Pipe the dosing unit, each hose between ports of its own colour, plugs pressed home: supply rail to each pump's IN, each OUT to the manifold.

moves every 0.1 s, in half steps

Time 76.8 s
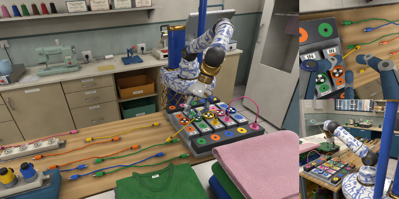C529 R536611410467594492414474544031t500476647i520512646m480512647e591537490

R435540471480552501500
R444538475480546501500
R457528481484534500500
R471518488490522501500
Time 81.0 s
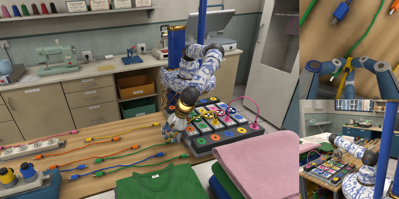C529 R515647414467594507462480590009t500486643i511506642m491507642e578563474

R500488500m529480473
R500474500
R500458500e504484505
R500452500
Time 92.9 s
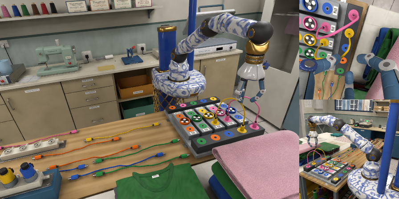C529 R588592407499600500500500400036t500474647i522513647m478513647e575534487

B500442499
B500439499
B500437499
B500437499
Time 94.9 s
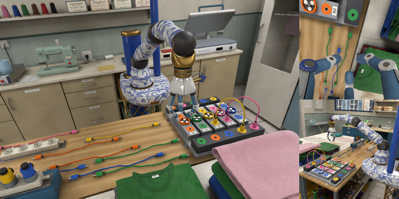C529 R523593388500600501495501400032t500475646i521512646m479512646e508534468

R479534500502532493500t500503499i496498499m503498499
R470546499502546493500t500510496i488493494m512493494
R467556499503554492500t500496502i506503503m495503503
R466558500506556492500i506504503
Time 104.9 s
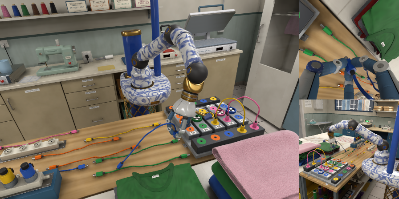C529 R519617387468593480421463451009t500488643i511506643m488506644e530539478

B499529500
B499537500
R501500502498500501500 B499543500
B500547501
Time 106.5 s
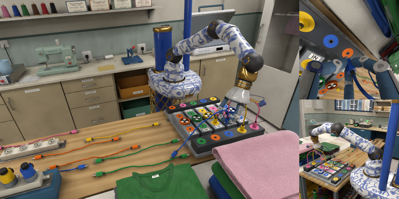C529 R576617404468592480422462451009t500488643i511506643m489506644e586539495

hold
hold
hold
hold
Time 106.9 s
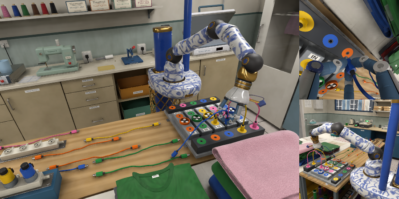C529 R576617404468592480422462451009t500488643i511506643m489506644e585539495

R501500502500508500500
R504500502502518499500
R508500501500530497500
R510500502500542497500t500521487i462483464m538483462
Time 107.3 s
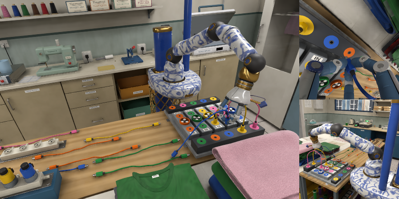C529 R576617404467593484416463460009t500488643i511506643m489506644e586541493

R514500504502552499500t500527481i465480468m535480467
R514502504503556500500
R514504504501554502500
R514508504500548503500
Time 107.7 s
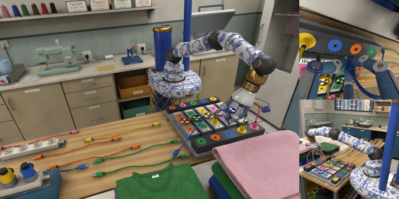C529 R579618405463593498407463494009t500488643i512505643m488506644e585551486

R512520505500536503500
R512532505501524502500
R510540505500512500500
R507540505
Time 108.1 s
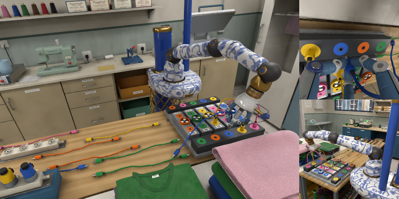C529 R582622407462592506408462512009t500488643i512505643m488506644e584559482

R504532505
R501520502500500500500
R500510500
hold
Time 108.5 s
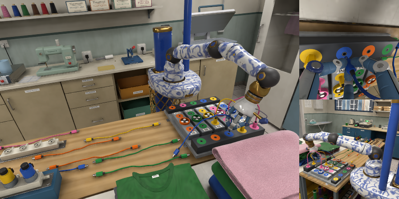C529 R582628407463593506408462513009t500488643i512505643m488506644e585561482

hold
hold
R500502500
R499506498
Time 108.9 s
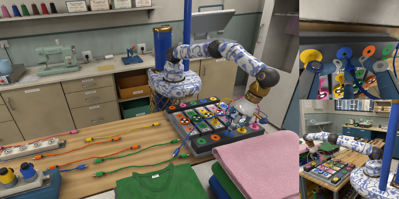C529 R582628407463593506408462513009t500488643i512505643m488506644e585561482

R499512498500500500500
R499516498
R498516501
R500514500
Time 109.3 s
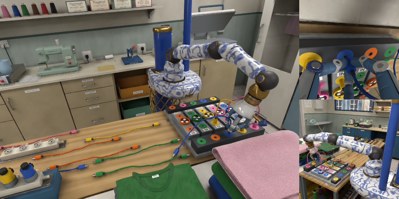C529 R582631407463593506408463513009t500488643i512505643m488506644e585562481

R500510500
R500506500
R500506500
hold
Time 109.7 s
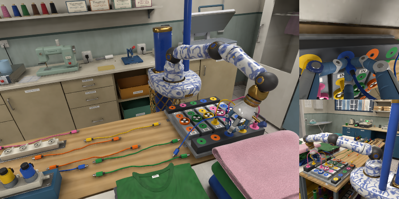C529 R582632407463593506408463513009t500488643i512506643m488506644e585562481

hold
R500506500
R500510500
R500516500
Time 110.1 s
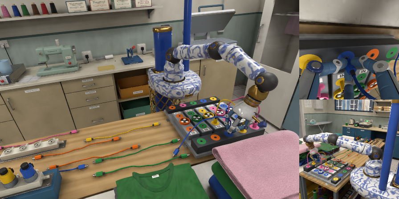C529 R582633407463593506408463513009t500488643i512506643m488506644e585562481

R500520500500500500500
R499524498500500497500
R497526500499500493500
R497528500498500486500
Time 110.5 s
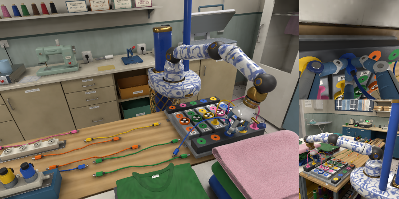C529 R582634407465594505407465513009t500489642i511507643m489507643e585562481

R497532500497500481500
R497526500497500481500
R499528498499500487500
R499528498500500494500
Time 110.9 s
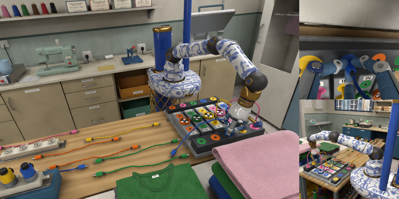C529 R582635407476597503404476514009t500489642i511506643m489506643e584556483

hold
hold
hold
hold
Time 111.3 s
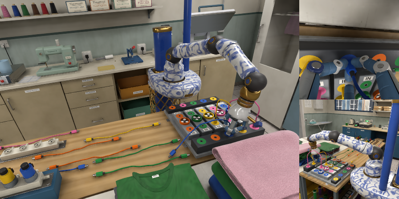C529 R582635407477597503404477514008t500489642i511506643m489507643e584556483

hold
R500524500
R499520498
R500512497
R502504499
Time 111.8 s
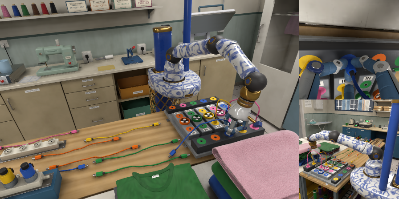C529 R582635407477597503404477513009t500489642i511506643m489506643e584556483

R502500499
R502498499
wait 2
Rt500524484i468482472m533482472
Rt500510493i482491488m518491488
Rt500493502i503503501m497502501
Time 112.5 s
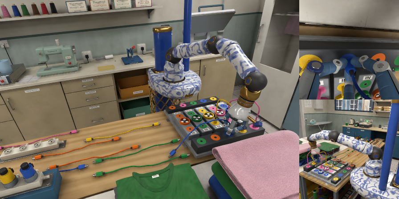C529 R582635407477597504404477513010t500488643i512506643m488506643e584555483

Rt500486503i511507503m489507503
R502500499t500485503i512508503m488508503
Rt500486504m489508503
Rt500487503i503503501m493505501
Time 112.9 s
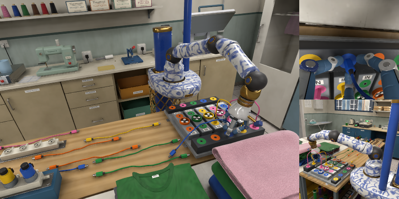C529 R582634407477597503404477513031t500479644i521512646m478512646e584555483

Rt500488504i500500501m496503501
R503502500
R506496500t500499501i495497498m506496498
R508484501500500500500t500508498i487493494m516491494
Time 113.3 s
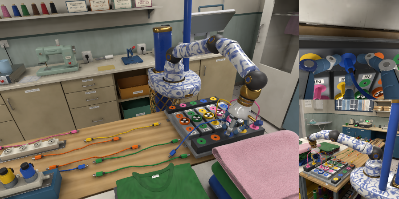C529 R582634407478597503404477514038t500474646i522512647m474515647e583555483

R511468501499500498500t500515494i482490491m521488490
R515454505499500493500t500511496i489493495m513492494
R523450514498500486500t500503500i497498500m503498500
R530452522499500480500t500497503i504503503m496502504
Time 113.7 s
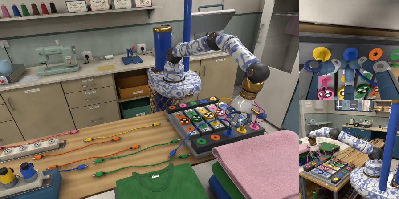C529 R586626408483598503402482514006t500487642i508504641m491505640e583549486

R534454526497500476500t500495504i507504505m493504505
R529464525496500477500t500497502i504503503m496503503e498448534
R523476520497500481500t500499501
R513486512499500490500
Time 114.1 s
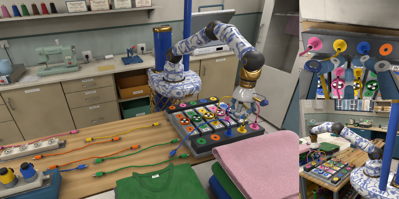C529 R592618413498600500401498514017t500482645i514508645m486509645e582539492

Ri501500501m499500501
R501498502
Rm499500501
Ri501500500
R500496500500496500500t500499501
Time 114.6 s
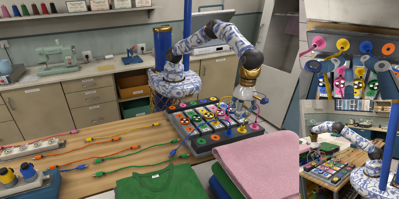C529 R593617414500600500401499514019t500483646i515508646m485509646e582538492

R500490500500488500500
R500480500498474501500
R500470500498458504500t500497500i503502501m497502500
R500462500500448506500t500491500i507505501m493504500
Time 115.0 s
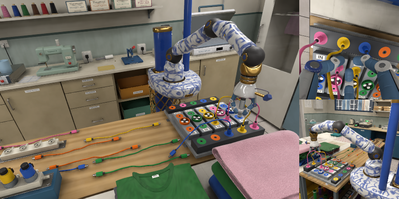C529 R593614413498600499400498496021t500481646i516509646m484509646e581536493

R497460500501444507500t500490500
R490466498501440507500t500494500i503502500m497502500
R480476496501440507500
R469488492502440506500t500501500
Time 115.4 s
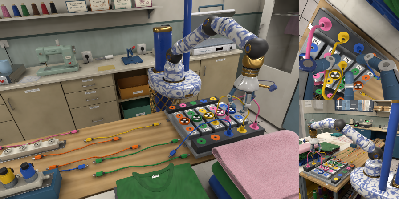C529 R591607413494600498411493455035t500473646i521512646m479513646e578533493

R460496490504440507500
R455498488504440507500t500502500
R455500488504440507500
R455500488505440509500t500502500
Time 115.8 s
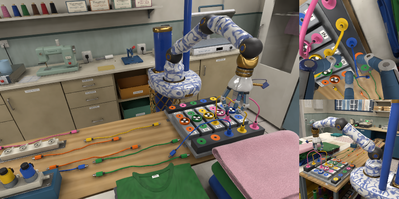C529 R582606411490599497439491421034t500475646i521512646m479513646e574531492

R455500488505440509500
R455500488505440509500
R454500490505440509500
R455500488506440510500
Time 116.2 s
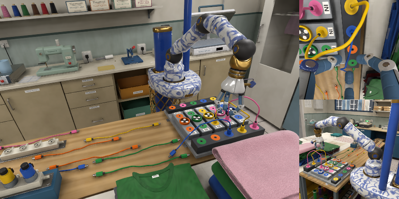C529 R573606408485599495478492403033t500476646i521512646m479513646e569530491

R455500488509440511500
R455500488509440511500e486500493
R457500490509440511500
R457502490509440511500
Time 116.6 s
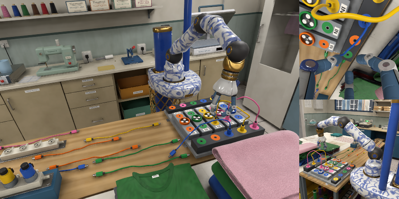C529 R563606406481598493522498402033t500476646i521512646m479513646e566529489

R455508488511440509500
R455512488511442509500
R458512489512442511500
R458510489512440511500
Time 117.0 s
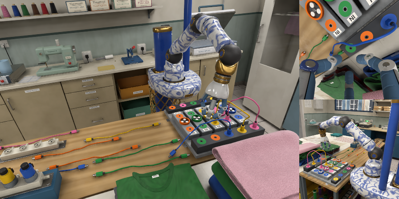C529 R554608403477597492560508420033t500476646i521512646m479513646e561529487

R455512488512440511500
R457512490513442512500
R457512490513442512500
R458514489513442512500
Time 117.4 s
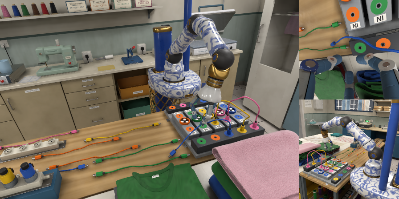C529 R545611400473596490586520454033t500476646i521512646m479513646e556530485

R458516489516442512500
R460516490516444512500
R460520490516444512500
R464522492516444512500
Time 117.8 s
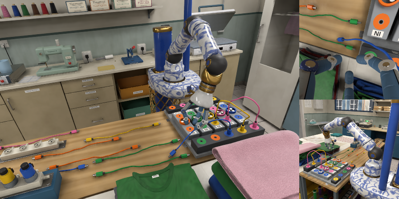C529 R536614398468594489595531495033t500476646i521512646m479513646e552531483

R465522490516446512500
R471518494514456509500
R479514494509468508500
R489508496505482506500
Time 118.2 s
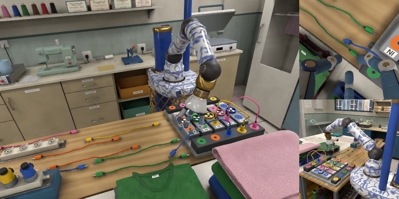C529 R530618397465593488589537528033t500476646i521512646m479513646e549532481

hold
hold
R498498501
hold
hold
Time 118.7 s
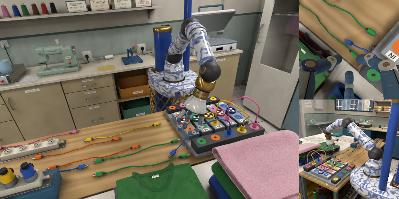C529 R529619396464593487587538531033t500476646i521512646m479513646e549533481

R494512500496498501500
R487526501490496504500
R477544501482492507500
R469560501477490510500
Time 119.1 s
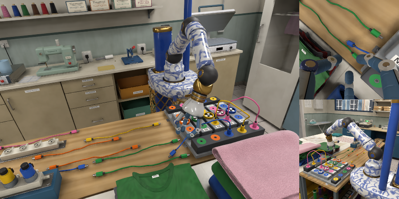C529 R527624396462590480585542531033t500476646i521512646m479513646e550532482

R463572500472488511500
R463576500471488512500
R470568499475490511500
R477558498482492507500
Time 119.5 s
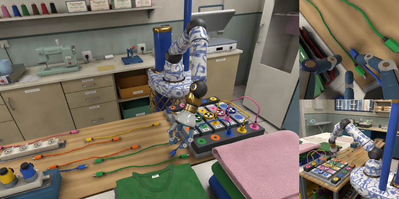C529 R519639395458582461579554529033t500476646i521512646m479513646e557535481

R483546496490496504500
R489538494
R495526494
R497516497
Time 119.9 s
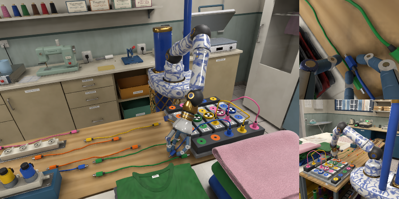C529 R517647394458580457578556528033t500476646i521512646m479513646e561541478

hold
hold
R499502498
Rm501500501
Ri501501501
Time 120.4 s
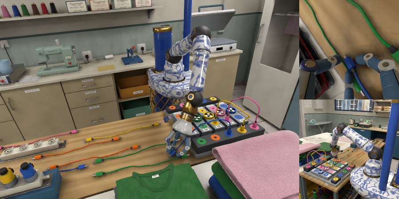C529 R517648394458580457578556527031t500476646i520511646m479512647e561542478

hold
Rt500502500i499500501m503499500
Rt500503499i497499499m505497498
R500502500503500500500t500515494i482490491m520489490
R500502500t500525486i469483478m531482477
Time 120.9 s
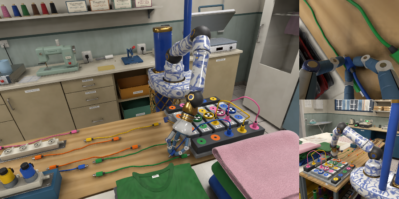C529 R517648394457580458578556528012t500484643i513507643m489506643e560542477

R501504502t500526484i469482475m531482474
R504504502t500517491i477488484m522488484
Rt500511495i484492491m515492491
Rt500509496i486493492m513493492
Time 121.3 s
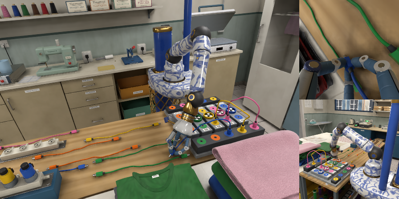C529 R517648394457580458578556528011t500485643i512506643m489506643e561542477

hold
Rt500518490i476487482m523487482
Rt500526483i468483471m531483471
Rt500526482i467483470m532482470
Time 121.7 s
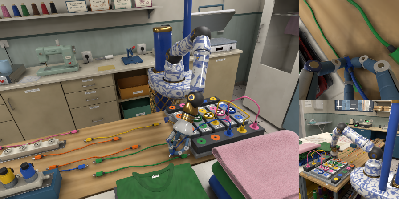C529 R517648394457580458578557528010t500486643i512506642m490505642e561542477

hold
hold
Rt500525483
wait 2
R501494502
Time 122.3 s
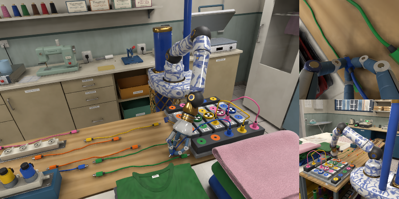C529 R517648394457580458578557528009t500486642i512506642m490505642e561542477

R501480502
R500466500
R500454500
R500456500e493472517
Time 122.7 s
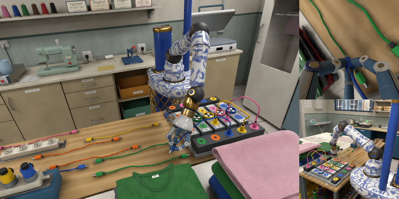C529 R517641394457580458578556528009t500486642i511506642m490505642e559538479

R500466500e496480514
R500482500e498490507
R499492498
hold
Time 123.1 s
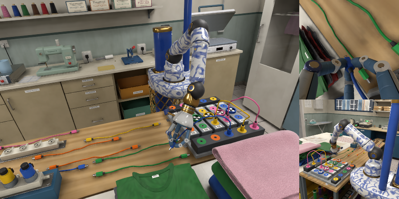C529 R517638394458580458578556528009t500486642i511506642m490505642e558535481

R500500500
hold
R501496502502502496500
R504490505506506489500
R508482506514512480500
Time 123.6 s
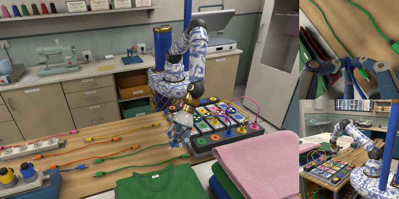C529 R518637394459582460580553528009t500486642i511506642m490505642e555534481

R511472509522520470500
R515466511528524462500
R519460513534528457500
R524462519533530458500
